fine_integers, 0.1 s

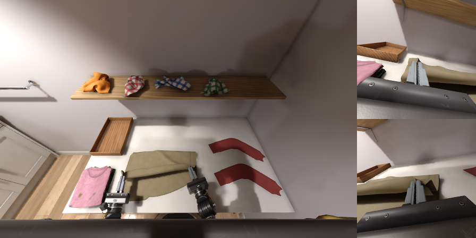R 389 -76 849, 94 32 -9, 32 -95 0, 2. L 333 321 867, 100 0 8, 0 -100 0, 3. Base. Head 0 48. Camera 129 0 1608, 67 0 -74, 0 -100 0
38872,-7609,84947,-21396,-3500,-19616,230,33300,32135,86682,-21293,-80,-23089,341,0,0,0,-10,8394

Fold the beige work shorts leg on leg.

37815,-7583,84190,-21798,-3777,-19043,0,32098,32238,85481,-21983,-79,-22432,0,2,0,-5,12,8384
